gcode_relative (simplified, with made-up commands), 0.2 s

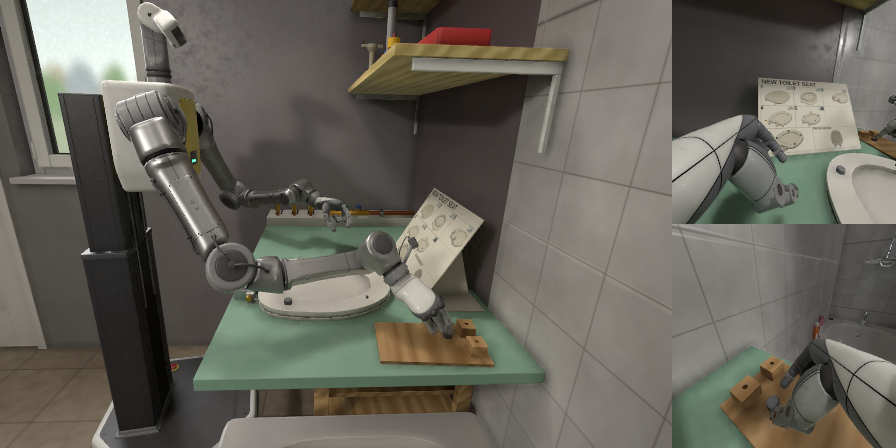R 727 -488 826, 57 6 -82, 11 -99 0, 17, tips 15 27 135, 16 74 136, 7 47 80, -11 43 72. L 601 58 901, 13 -69 -71, -96 10 -27, 21, tips 14 -26 134, 16 -77 135, 7 -47 80, -11 -43 71. Base. Camera 329 -1107 1281, 20 93 -30, 98 -21 2

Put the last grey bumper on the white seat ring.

T1 G91 G1 X7.1 Y1.0 Z-11.1 A0.0 B0.0 C0.0 S17.2
